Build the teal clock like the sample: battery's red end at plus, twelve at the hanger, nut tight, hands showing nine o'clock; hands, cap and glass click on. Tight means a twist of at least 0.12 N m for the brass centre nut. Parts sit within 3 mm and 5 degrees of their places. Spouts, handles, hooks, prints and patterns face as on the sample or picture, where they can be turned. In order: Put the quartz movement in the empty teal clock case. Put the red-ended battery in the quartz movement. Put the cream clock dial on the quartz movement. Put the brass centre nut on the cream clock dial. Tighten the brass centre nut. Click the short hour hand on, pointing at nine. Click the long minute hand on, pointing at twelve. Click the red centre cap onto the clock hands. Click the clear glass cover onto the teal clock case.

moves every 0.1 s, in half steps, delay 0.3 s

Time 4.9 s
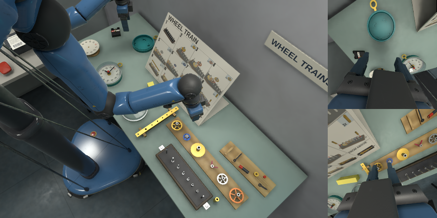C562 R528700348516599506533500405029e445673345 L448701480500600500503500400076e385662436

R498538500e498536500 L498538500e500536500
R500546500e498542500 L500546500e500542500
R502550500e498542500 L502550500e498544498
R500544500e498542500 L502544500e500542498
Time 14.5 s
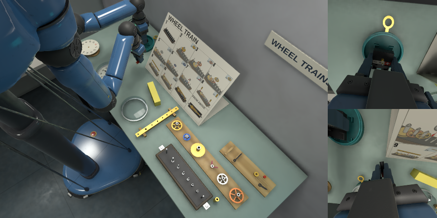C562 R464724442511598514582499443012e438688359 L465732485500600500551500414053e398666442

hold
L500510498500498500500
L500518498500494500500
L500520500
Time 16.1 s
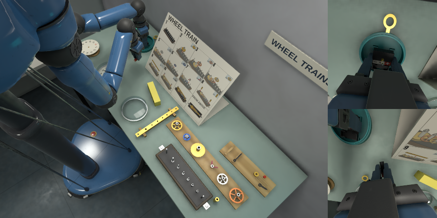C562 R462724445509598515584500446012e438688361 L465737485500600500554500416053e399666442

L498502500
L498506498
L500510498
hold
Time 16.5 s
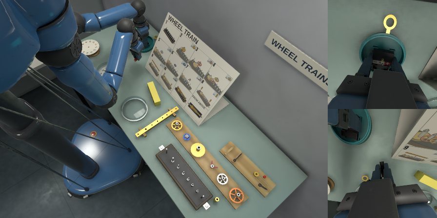C562 R462724445509598515584500446012e438688361 L465737485500600500554500416053e399665442

L500502500
hold
hold
L500502500500500500510
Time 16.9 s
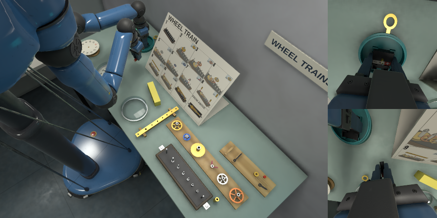C562 R462724445509598515584500446012e438688361 L465738485500600500554500416053e399665442

hold
hold
hold
hold
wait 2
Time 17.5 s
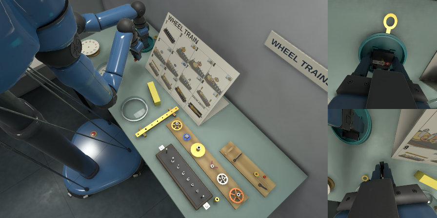C562 R462724445509598515584500446012e438688361 L465739485500600500554500416063e399665442

hold
hold
L498498500
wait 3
L500488498
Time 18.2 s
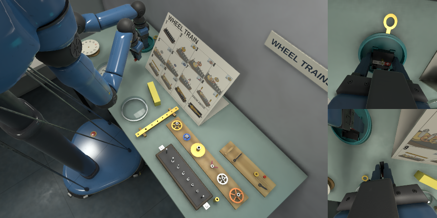C562 R462724445509598515584500446012e438688361 L465739485500600500553500416063e399666442

R498498502500498500500 L500472498500502500500
R499498508502492500500 L494450501500508500500
R498500520504484498500 L482436502500516500487
R497500541505472495500 L452444506500524500500
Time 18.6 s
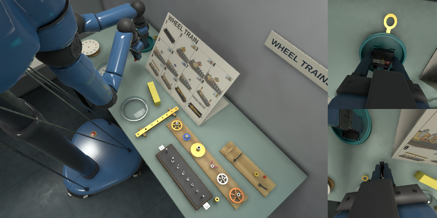C562 R462724445509598515584500446012e438688361 L465737485500600500553500415063e399666442

R495498559509458495500 L421466510500528500500
R493498573514444496500 L403486512500530500500
R490498582516438498500 L397496513500532502500
R490498586516436498500 L397500511500532502500
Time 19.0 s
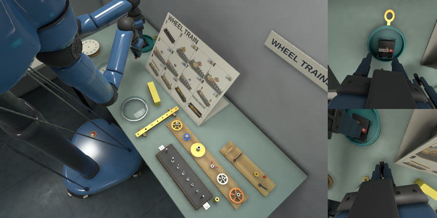C562 R462724451509598520592500461012e439687364 L458725486500600500541500409052e394670440

R490498584516436500500 L399500510500532500500
R491504578516440502500 L399500512500530500500
R490512568517444504500 L399500512500530502500
R491524541513452504500 L399500510500532502500
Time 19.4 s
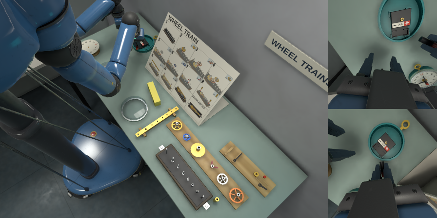C562 R460724470498595532600500507012e441684373 L436724488501600500518500402050e379679436

R494532519508464503500 L399500510500532502500
R497526504506476503500 L399500510500530502500
R498516500504484501500 L399498510500530502500
R500508498 L403498512500530502500
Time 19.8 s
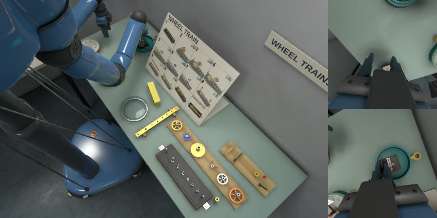C562 R458728482481591537589500545012e446680383 L413724491501600500494500400050e366685431

L411500511500528502500
L425500509500522500500
L440500507500518500500
L460500505500512502500
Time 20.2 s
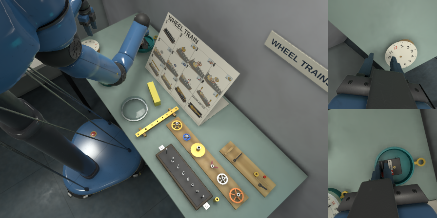C562 R458731482477590537584500554012e447679384 L392723493500600500472500404050e357687426

L478500503500508502500
L490498501
hold
hold
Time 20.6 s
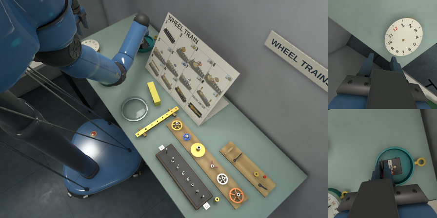C562 R457731482477590537585500553012e447680384 L380724495501600500461500408050e353688423

hold
R500506500500498500500
R498514498500496500500
R498516498
R500514500
